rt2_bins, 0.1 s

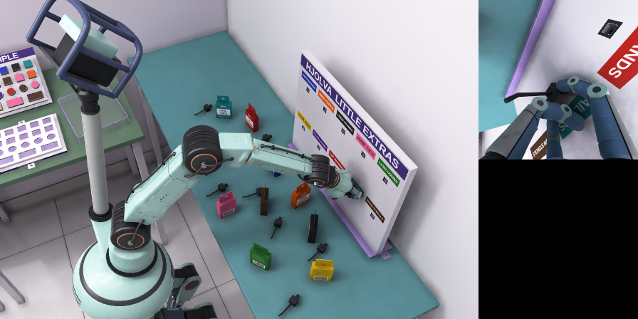R 656 -159 982, 61 0 -79, 79 2 61, 26, tips 0 28 102, 17 -4 140, -18 -4 140. Base. Camera -35 -839 2231, 25 59 -76, 91 -42 -2

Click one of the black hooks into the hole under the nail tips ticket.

0 128 128 128 128 128 128 235 128 128 128 128 128 128 128 128 128 128 128 128
